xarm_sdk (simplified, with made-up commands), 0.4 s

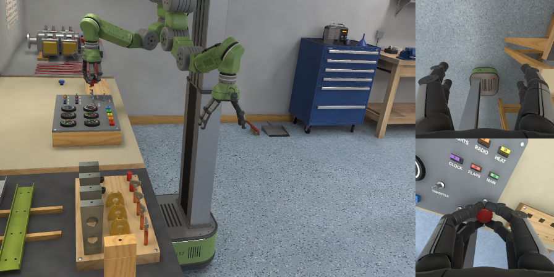R 417 -23 145, 0 -1 -100, 40 -92 1, 0, tips 19 -8 145, 18 8 145, -18 7 145, -18 -9 146. L 4 633 168, 0 0 -100, 100 -3 0, 126, tips 18 74 147, 18 -74 147, -18 -74 147, -18 74 147. Base. Camera 486 1888 647, -30 -88 -37, -95 29 9
right.set_servo_cartesian([417.1, -23.2, 145.1, 179.6, 0.3, 23.4])
right.set_gripper_position(2)
right.move_thumb(19.3, -8.4, 144.5)
right.move_index(18.4, 7.9, 145.0)
right.move_middle(-18.4, 6.5, 144.7)
right.move_ring(-18.4, -9.2, 145.6)
left.set_servo_cartesian([3.9, 633.1, 168.2, 179.9, -0.1, 88.5])
left.set_gripper_position(850)
left.move_thumb(18.4, 74.0, 146.6)
left.move_index(18.4, -74.1, 146.5)
left.move_middle(-18.4, -74.1, 146.5)
left.move_ring(-18.4, 74.1, 146.5)
base.move(0.0, 0.0, 0.0)

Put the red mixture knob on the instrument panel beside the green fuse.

right.set_servo_cartesian([417.3, -22.7, 141.3, 179.8, 0.2, 23.4])
right.set_gripper_position(0)
right.move_thumb(18.2, -1.9, 141.5)
right.move_index(18.4, -5.0, 139.0)
right.move_middle(-18.4, -4.7, 139.5)
right.move_ring(-18.4, 5.4, 138.7)
left.set_servo_cartesian([4.1, 633.1, 168.2, 179.8, -0.1, 88.5])
base.move(-0.1, -0.1, 0.0)
